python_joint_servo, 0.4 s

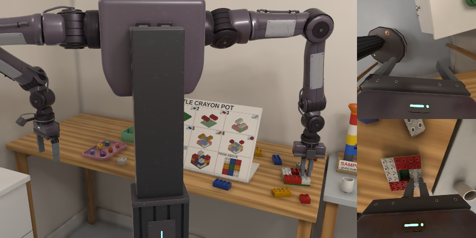R joints 45 98 -122 88 -13 8 -77, 105 -595 42, 0 0 -100, -33 -95 0, 13. L joints 82 96 -125 127 -53 -23 -123, 232 368 133, 0 0 -100, 82 57 0, 110. Torso joints 866. Base. Camera -1033 104 663, 94 -16 -31, -17 -99 1
right.servo_j([0.790, 1.710, -2.131, 1.538, -0.235, 0.133, -1.345])
right.gripper.move(0.013)
left.servo_j([1.425, 1.680, -2.178, 2.209, -0.923, -0.408, -2.148])
left.gripper.move(0.110)
torso.move(0.866)
base.move(0.000, 0.000, 0.000)

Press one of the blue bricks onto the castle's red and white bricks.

right.servo_j([0.797, 1.833, -2.002, 1.642, -0.382, 0.122, -1.404])
right.gripper.move(0.053)
left.servo_j([1.426, 1.682, -2.177, 2.211, -0.925, -0.408, -2.147])
